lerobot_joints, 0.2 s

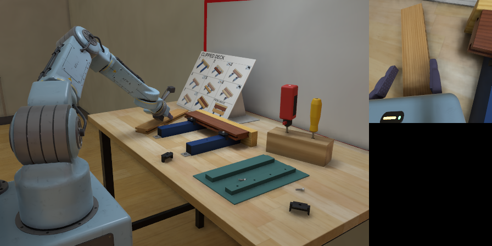R joints -67 66 -40 85 -22 -18 -109, 623 478 34, 71 36 -60, 45 -89 0, 72. Torso joints 518. Base. Camera -52 -665 431, 52 80 -31, 84 -55 0
{"j1.pos": -66.8, "j2.pos": 66.2, "j3.pos": -40.1, "j4.pos": 85.1, "j5.pos": -22.3, "j6.pos": -17.9, "j7.pos": -108.6, "grip.pos": 99, "t1.pos": 517.5, "forward.pos": 0.0, "left.pos": 0.0, "turn_left.pos": 0.0}

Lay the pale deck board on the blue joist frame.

{"j1.pos": -67.3, "j2.pos": 67.9, "j3.pos": -40.8, "j4.pos": 84.6, "j5.pos": -20.8, "j6.pos": -18.3, "j7.pos": -108.1, "grip.pos": 99, "t1.pos": 517.6, "forward.pos": 0.0, "left.pos": 0.1, "turn_left.pos": 0.0}
